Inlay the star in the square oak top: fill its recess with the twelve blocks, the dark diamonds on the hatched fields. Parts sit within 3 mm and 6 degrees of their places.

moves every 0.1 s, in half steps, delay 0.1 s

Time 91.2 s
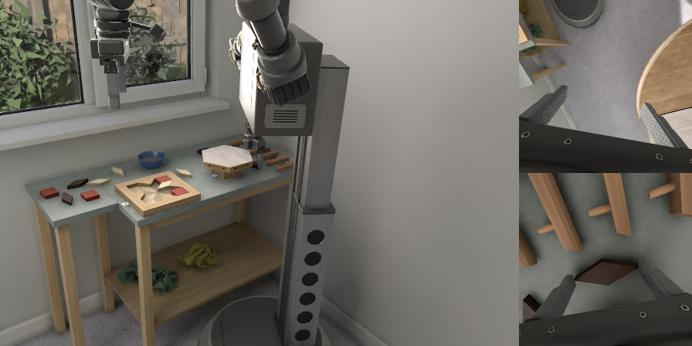C526 R504720732499600500559500419095e484595757 L428576487500600500516500401110e491505479

R502494501
R500482500
R503466500
R501452498
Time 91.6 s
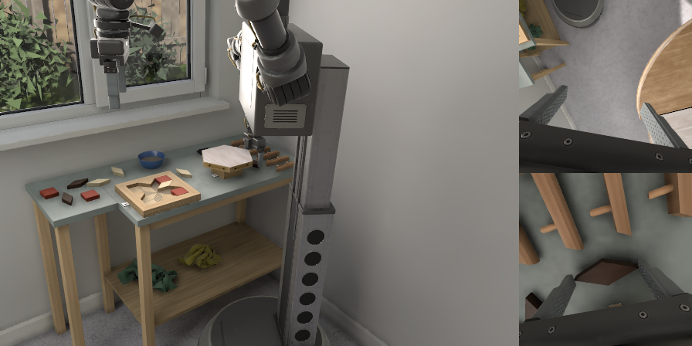C526 R504716732500600500559501419095e484593758 L428576487500600500516500401110e491505479

R500442500
R500440500
R500438500500496500500
R498438499498488499500
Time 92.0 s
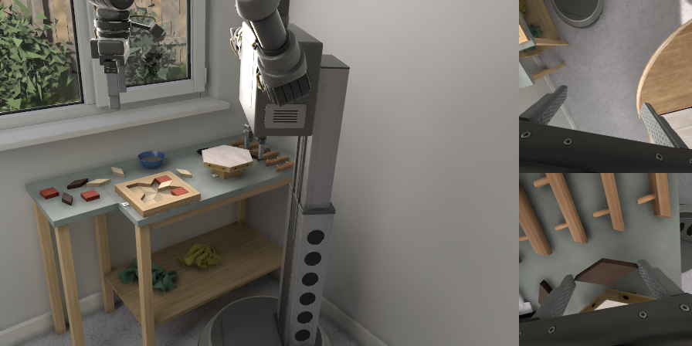C526 R504706732500600500560500420095e486581760 L428576487500600500516500401110e491505479

R497434498498480499500
R496430492500474500500
R485438470500470500500e522442501
R467458433500470500500
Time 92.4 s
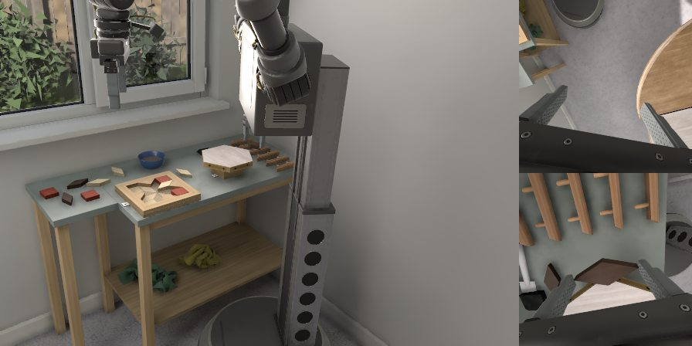C526 R502692728500600500574500432095e490568761 L428576487500600500516500401110e491505479

R449480403500472500500
R439492391500472500500
R433496394498470499500
R434500400498470499500
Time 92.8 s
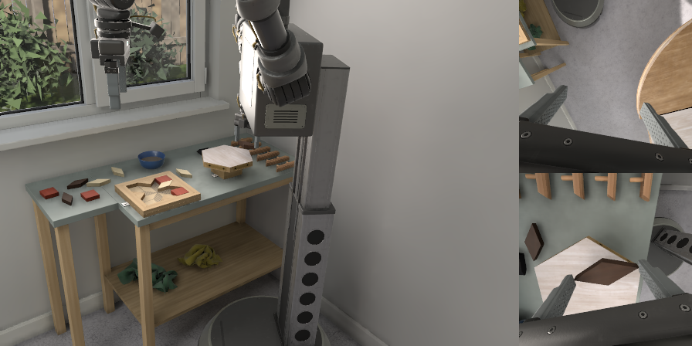C526 R492690710500600500584500446095e486576760 L428576487500600500516500401110e491505479

R438500415500474500500
R457502446502484501500
R475502473502492501500
R488502482500496500500
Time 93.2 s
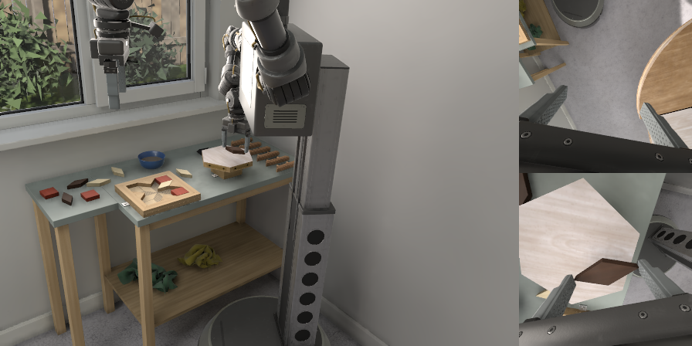C526 R483690698500600500590500456095e477589757 L428576487500600500516500401110e491505479

R492504477498496499500e458522487
R492504480498494499500e441510480
R486500488501494498500e427498478
R484500491501494498500e431494476
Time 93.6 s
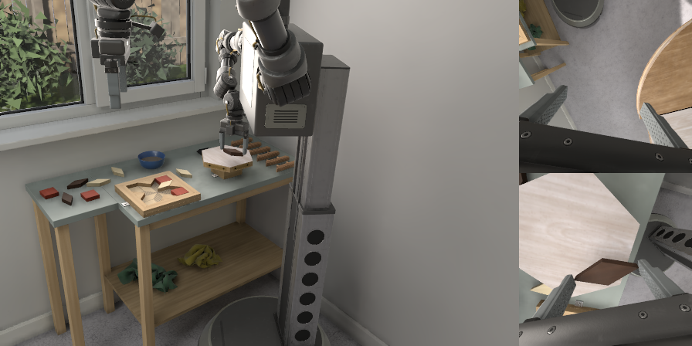C526 R481691695500600499591500460095e468591754 L428576487500600500516500401110e491505479

R485500487e431496476
R486502488500496500500e435496471
R488500489502494501500e440500470
R486502488
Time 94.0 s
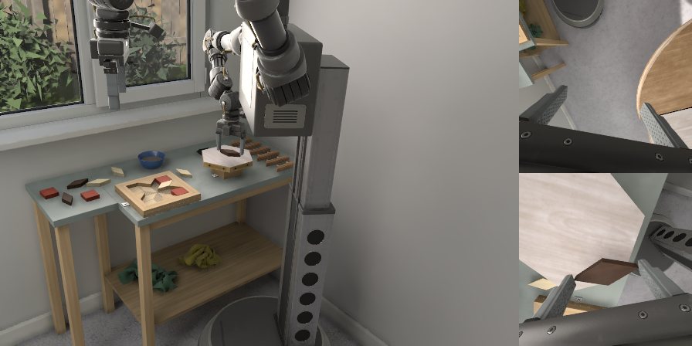C526 R478691692500600500593500462095e456591749 L428576487500600500516500401110e491505479

R484502481500494500500
R462502461500488500500
R434504437500478500500e361522385
R410508420500472500500e361522371
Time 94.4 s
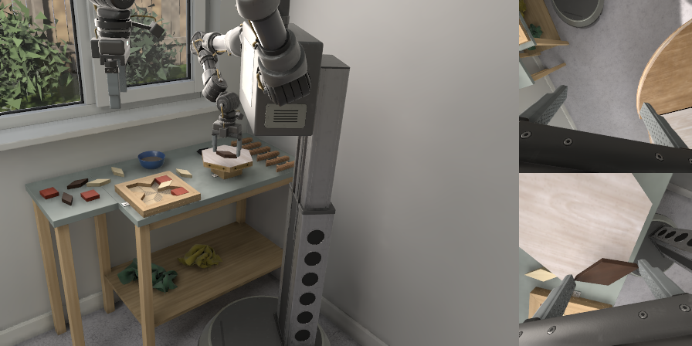C526 R470692683500600500596500472095e438593736 L428576487500600500516500401110e491505479

R402512417501470498500e398522387
R401516421501470498500e438522415
R404518428500470500500e466526444
R401522435499470502500e478522458
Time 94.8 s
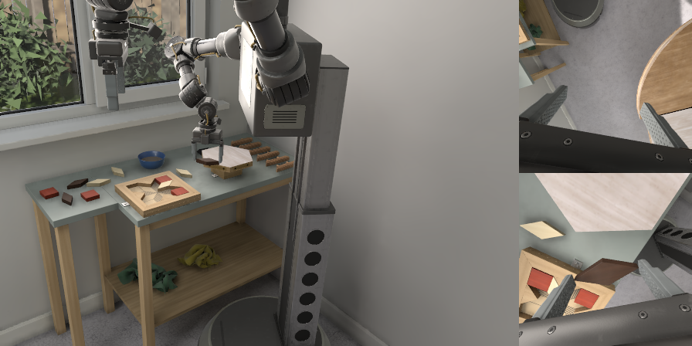C526 R453694669501600500599499490095e424598719 L428576486500600500516500401110e491505479

R399526442499472502500e478516458
R395534444499472502500e475510453
R396540446500472500500
R409548456500470500500
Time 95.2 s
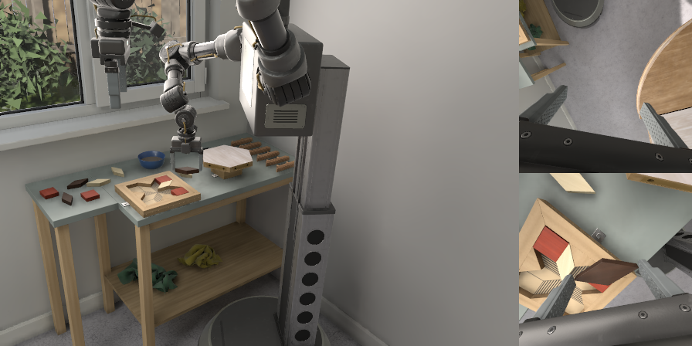C526 R431702657501600500599499512095e419600710 L428576487500600500516500401110e491505479

R427552468499470502500
R457550482499474502500
R479540492499478502500
R494524498499486502500
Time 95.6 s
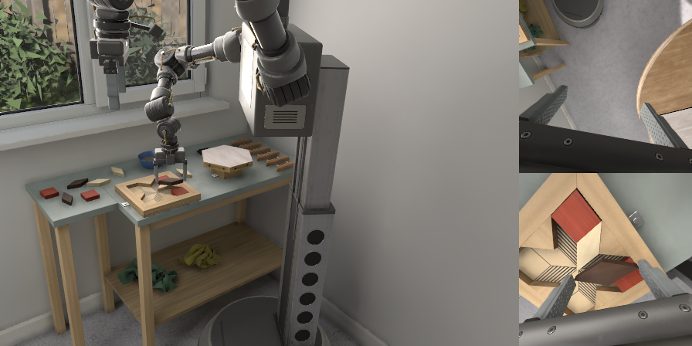C526 R423711653501600500596499528095e418605703 L428576487500600500516500401110e491505479

hold
R500500500
hold
hold
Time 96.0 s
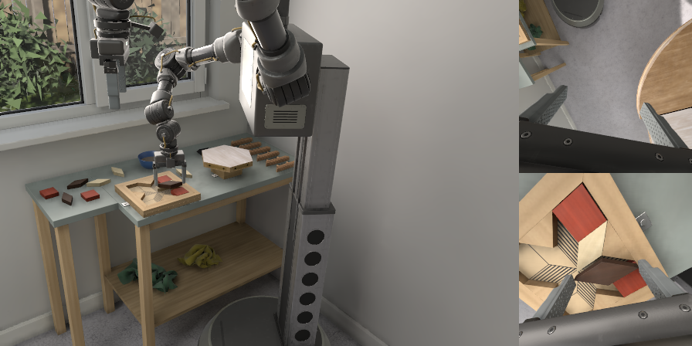C526 R423711653500600500596500530095e418605703 L428576487500600500516500401110e491505479

R500502500
R499506502500498500500
R500508500
R502510501
R500510500
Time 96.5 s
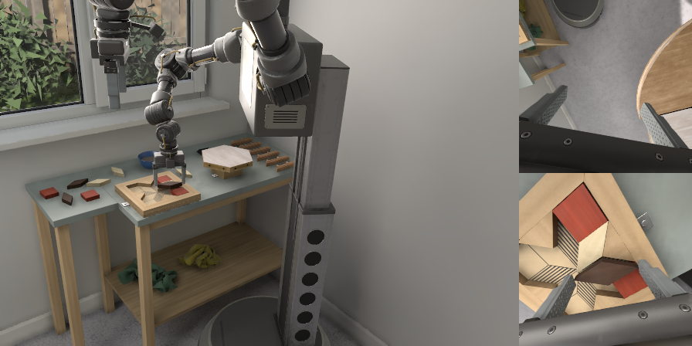C526 R423712653500600500595500531095e418606703 L428576487500600500516500401110e491505479

R500510500
R500510500
R502510501
R502508501
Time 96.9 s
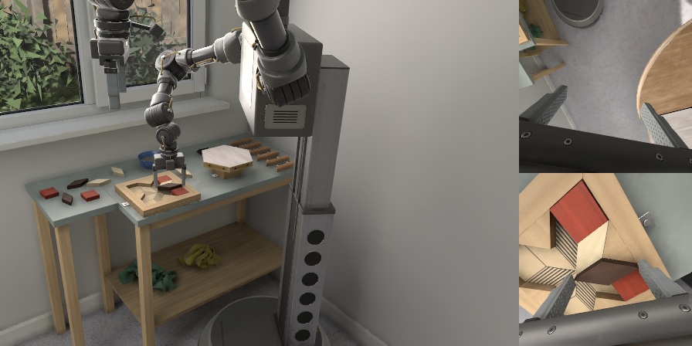C526 R423715653500600500595500530095e418608703 L428576487500600500516500401110e491505479

R500508500
R500506500502500501510
R500502500500500500503
hold
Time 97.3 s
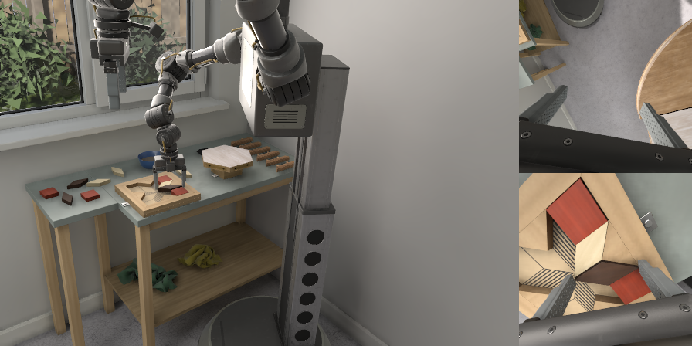C526 R423716653500600500595500531098e419608702 L428576487500600500516500401110e491505479

R500500500500500500500
R500500500
hold
hold
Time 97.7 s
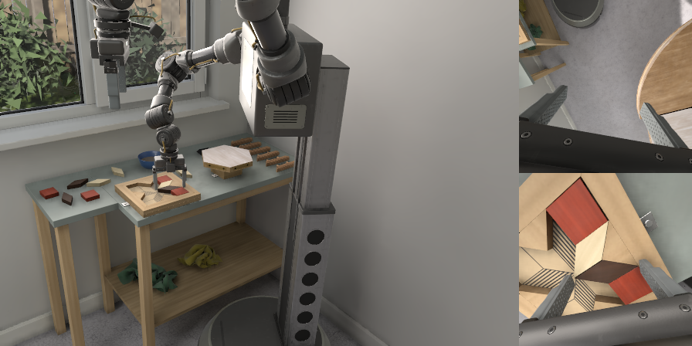C526 R423716653500600500595500530098e419608702 L428576487500600500516500401110e491505479

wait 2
R503480507500506500460
R507458515500514500460e498470520
R518438537500520500460e507454546
R531434561500522500460e521450571
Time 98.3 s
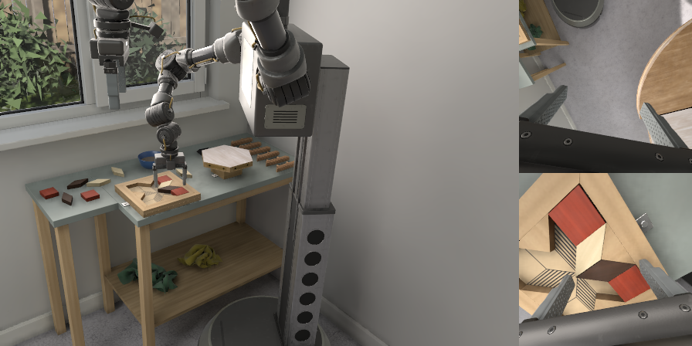C526 R424709656500600500597500523080e419604706 L428576487500600500516500401110e491505479

R544438587500524500471e543454596
R549450601500524500500e558458605
R555460610500524500500
R554468611500522500500
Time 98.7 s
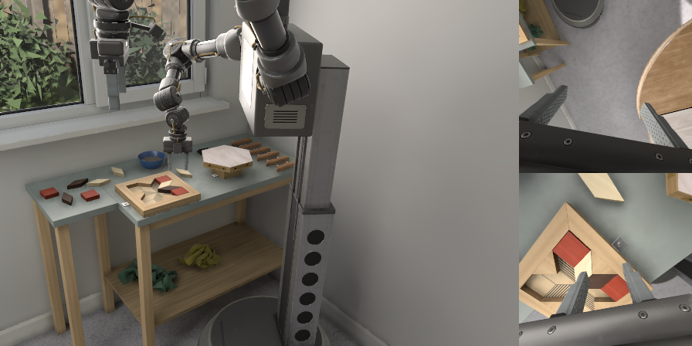C526 R433699675499600500600501507051e429595726 L428576487500600500516500401110e491505479

R555476610500522500500
R557480611501524498500
R557484611501524498500
R557486613500524500500
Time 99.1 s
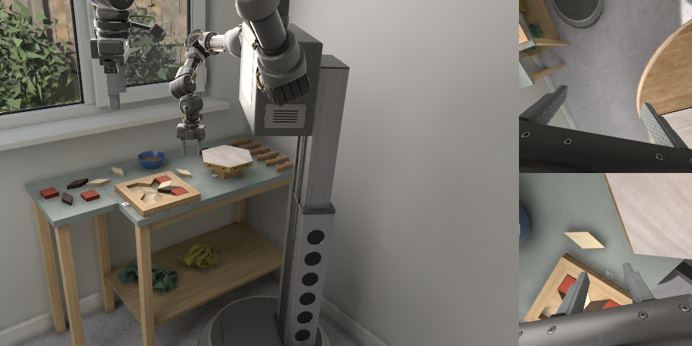C526 R443694696500600500600500492051e450589746 L428576487500600500516500401110e491505479

R557492613500522500500
R556494615500522500500
R556498615500522500500
R554500614500524500500
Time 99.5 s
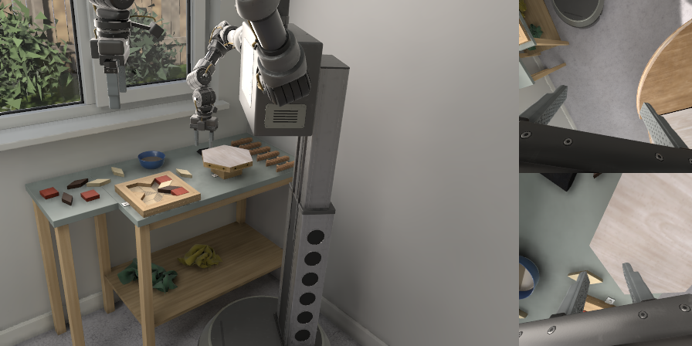C526 R453693718500600500597500477051e476581758 L428576487500600500516500401110e491505479

R556504612500524500500
R556508612500524500500e595472511 Le500500500
R557518611500522500500e571478506
R551530604500522500500e539484503
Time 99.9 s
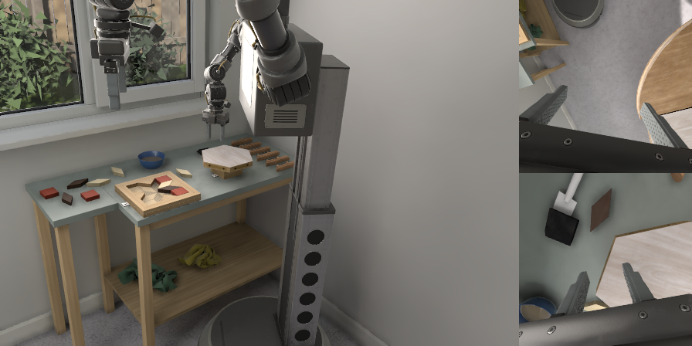C526 R464695740500600500592500462051e494575761 L428576487500600500516500401110e491505479

R540558582500522500500e477500501
R522584552502524501500e429528497
R508598523502524501500
R501594506500522500500
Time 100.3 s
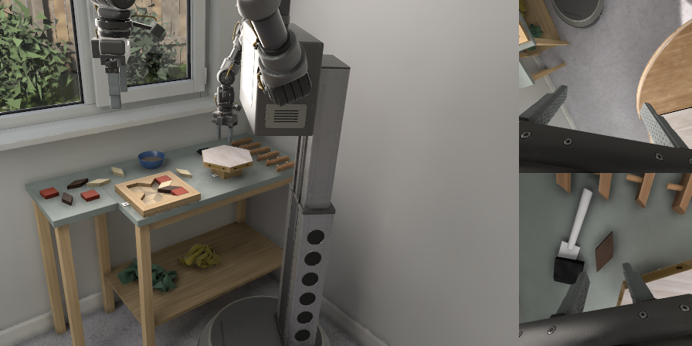C526 R469707752500600500586500450051e485579760 L428576487500600500516500401110e491505479

R500572500500520500500e445560484
R502548497500518500500e471540489
R504522498502512501500
R500508500502506501500
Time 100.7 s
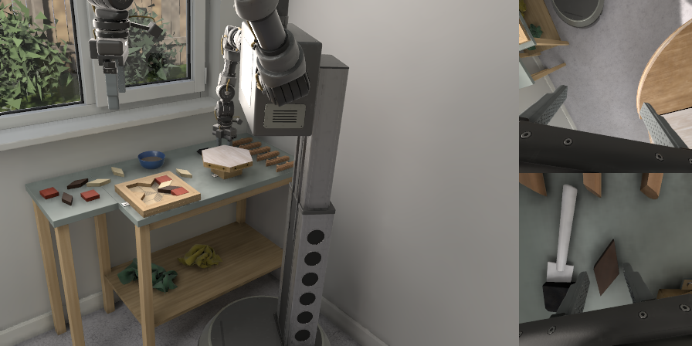C526 R470720752500600500579500438051e477588758 L428576487500600500516500401110e491505479

hold
hold
hold
hold
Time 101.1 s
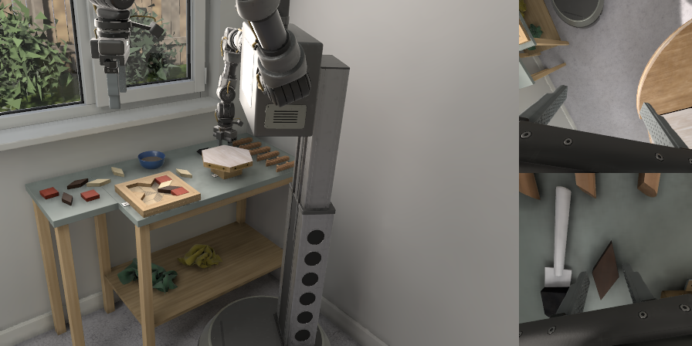C526 R469720752500600500578500438051e477588757 L428576487500600500516500401110e491505479

R501498498500500500460
R501498498500500500460
R500500500500500500460
R500500500500500500464
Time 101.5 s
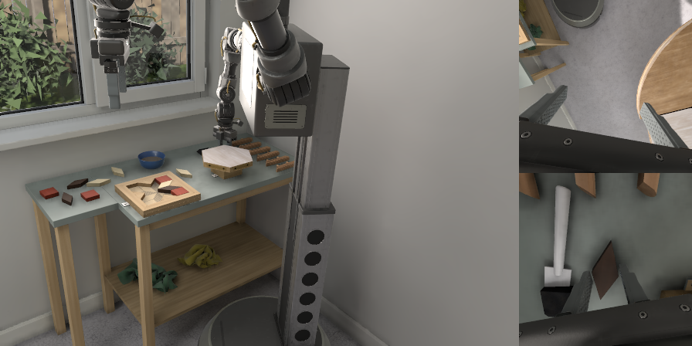C526 R469720752500600500578500438036e477588758 L428576487500600500516500401110e491505479

R500496500
R500480500
R497458500500498500500
R488434496500490500500
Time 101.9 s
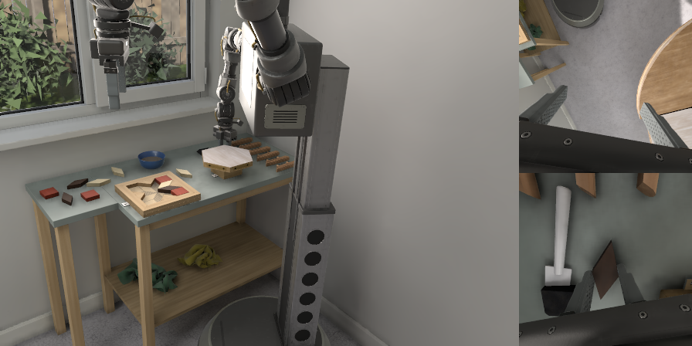C526 R469718752500600500578500438036e480585758 L428576487500600500516500401110e491505479

R471424489500478500500
R437442478500470500500
R408468467498466499500
R389488456498466499500
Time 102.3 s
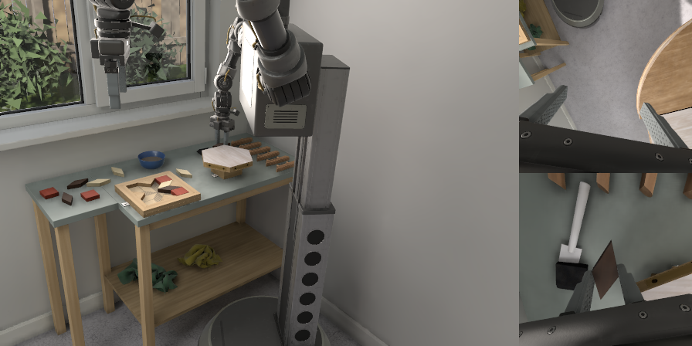C526 R459705748499600500588501452036e483579760 L429576486500600500516500401110e491505479

R385494448500464500500
R389498442501464498500
R396496436500466500500
R401496428500466500500
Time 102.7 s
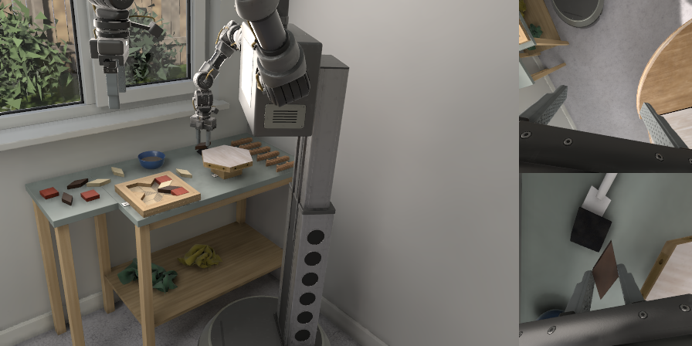C526 R440705739500600500596500472036e471586756 L428576487500600500516500401110e491505479

R407498420502464501500
R413500412502464501500e414528459
R421502408500464500500e415526455
R428502401500464500500
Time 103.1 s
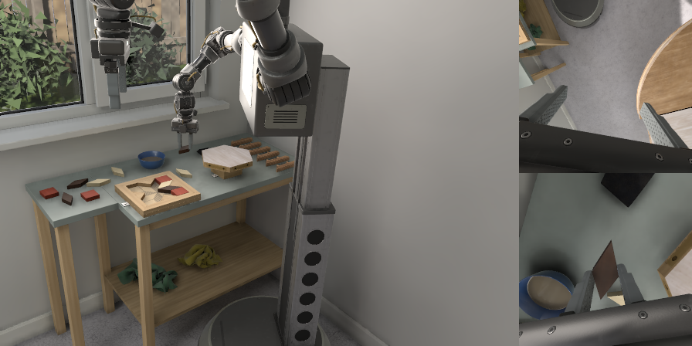C526 R421704721500600500600500498036e455591749 L428576487500600500516500401110e491505479

R440504394500466500500
R449502388500466500500
R457504384500464500500
R465506383500464500500
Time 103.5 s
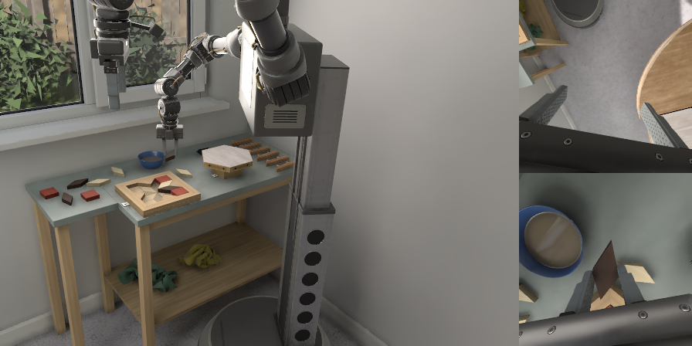C526 R412705703500600500598500519036e441597737 L428576487500600500516500401110e491505479

R473508381500464500500e430524426
R482510380500464500500e431522420
R490512383500466500500
R497516390500466500500
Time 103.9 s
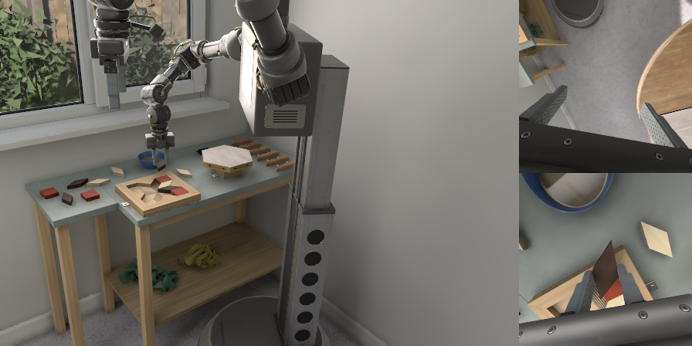C526 R407707679500600500591500542036e428602722 L428576487500600500516500401110e491505479

R499518407500466500500
R503518433500468500500
R503518458500474500500
R503512482
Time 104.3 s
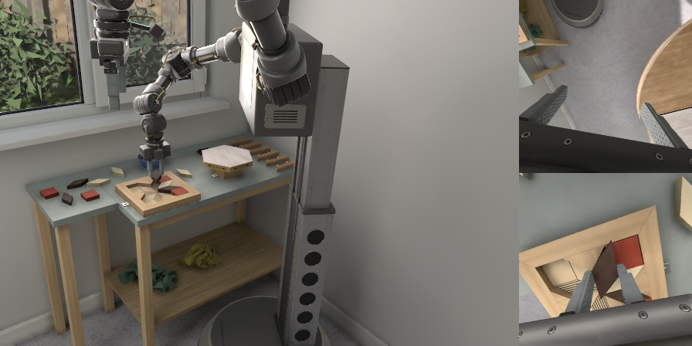C526 R407710662500600501578500562036e422606710 L428576486500600500516500401110e491505479

hold
R500500500
hold
hold
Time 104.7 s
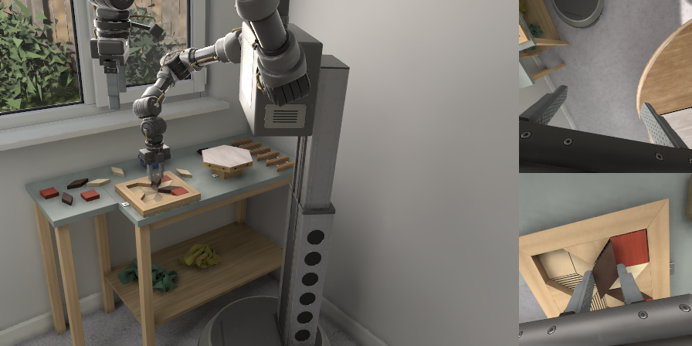C526 R407711661500600500577500564036e422607710 L428576487500600500516500401110e491505479

R500502500500498500500
R498506499
R498508499
R500510500
R500510500
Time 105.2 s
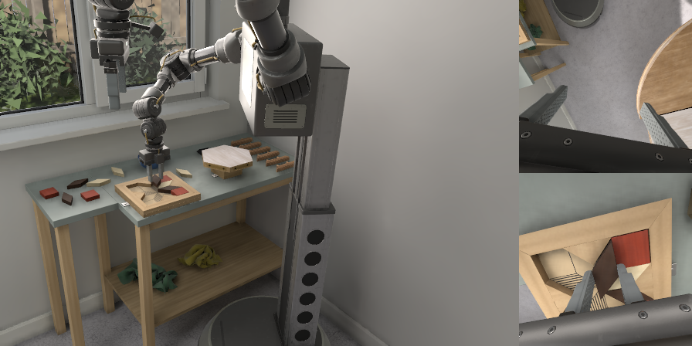C526 R407713661500600500576500564036e422608709 L428576487500600500516500401110e491505479

R500510500
R500510500
R502510501
R500510503
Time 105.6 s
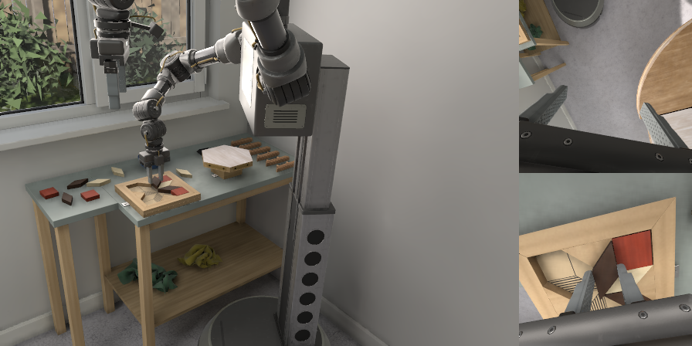C526 R407715661500600500576500564036e422609708 L428576487500600500516500401110e491505479

R500508503
R500506503500500500510
R502502501500500500503
R500500500
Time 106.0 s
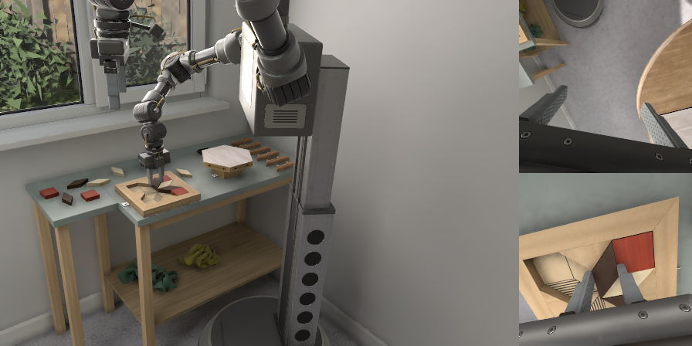C526 R407716662500600500576500564036e422610708 L428576487500600500516500401110e491505479

hold
hold
hold
hold
R508484513500502500512
